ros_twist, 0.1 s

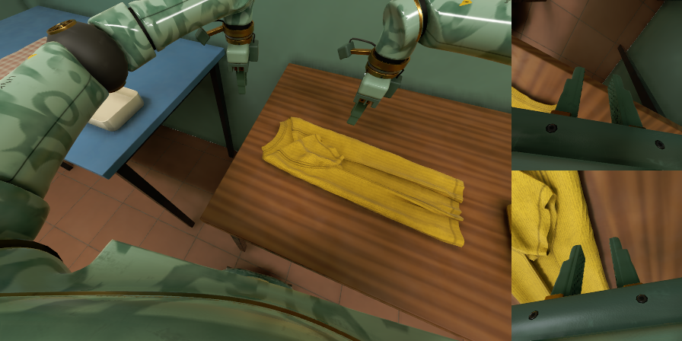R 606 -148 85, 0 -2 -100, 97 -25 1, 30. L 647 170 90, 0 0 -100, 98 18 0, 29. Base. Head 14 60. Camera 190 16 424, 48 12 -87, 24 -97 0

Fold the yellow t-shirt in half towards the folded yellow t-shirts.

right_twist: {linear: {x: 0.008, y: 0.064, z: -0.013}, angular: {x: -0.04, y: 0.00, z: -0.58}}
right_gripper: {position: 0.030}
left_twist: {linear: {x: -0.075, y: -0.029, z: 0.002}, angular: {x: -0.05, y: 0.03, z: 0.42}}
left_gripper: {position: 0.033}
cmd_vel: {linear: {x: 0.000, y: 0.000}, angular: {z: 0.00}}
head: {pan: 0.00, tilt: 0.00}
